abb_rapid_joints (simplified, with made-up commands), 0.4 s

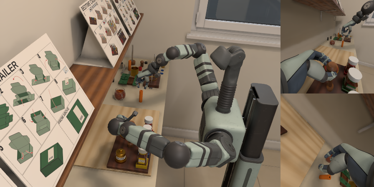R joints 157 50 57 116 77 -11 -23, 462 -264 181, 0 0 -100, 99 -12 0, 14, tips 13 21 104, 13 58 105, 5 37 62, -8 34 55. L joints 127 45 55 95 11 -51 -26, 472 75 163, -53 -54 -65, -71 70 0, 28, tips 13 -17 105, 20 -58 105, 5 -57 105, -8 -36 47. Torso joints 533. Base. Camera 320 1165 977, 9 -86 -51, -99 -14 6
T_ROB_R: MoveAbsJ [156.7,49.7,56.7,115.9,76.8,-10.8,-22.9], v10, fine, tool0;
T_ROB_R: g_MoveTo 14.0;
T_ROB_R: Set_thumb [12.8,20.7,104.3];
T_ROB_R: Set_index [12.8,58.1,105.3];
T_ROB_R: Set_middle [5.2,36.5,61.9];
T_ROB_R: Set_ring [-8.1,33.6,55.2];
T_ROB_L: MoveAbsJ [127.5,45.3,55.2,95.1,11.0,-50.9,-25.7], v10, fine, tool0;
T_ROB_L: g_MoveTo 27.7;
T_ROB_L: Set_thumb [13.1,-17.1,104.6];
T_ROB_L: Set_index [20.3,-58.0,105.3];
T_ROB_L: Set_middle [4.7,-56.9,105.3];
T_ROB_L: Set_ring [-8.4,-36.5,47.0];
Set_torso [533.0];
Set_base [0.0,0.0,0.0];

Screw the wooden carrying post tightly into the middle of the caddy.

T_ROB_R: MoveAbsJ [156.7,49.8,56.7,115.9,76.8,-10.8,-22.9], v10, fine, tool0;
T_ROB_R: Set_thumb [12.7,20.9,104.3];
T_ROB_R: Set_index [12.8,57.4,105.3];
T_ROB_R: Set_middle [5.2,35.9,61.5];
T_ROB_R: Set_ring [-8.1,33.6,55.3];
T_ROB_L: MoveAbsJ [118.6,28.5,55.2,70.0,2.7,-83.5,-36.7], v300, fine, tool0;
T_ROB_L: g_MoveTo 12.4;
T_ROB_L: Set_thumb [13.6,-36.1,99.9];
T_ROB_L: Set_index [19.0,-48.5,102.6];
T_ROB_L: Set_middle [4.6,-50.1,103.3];
Set_base [0.1,-0.1,0.0];
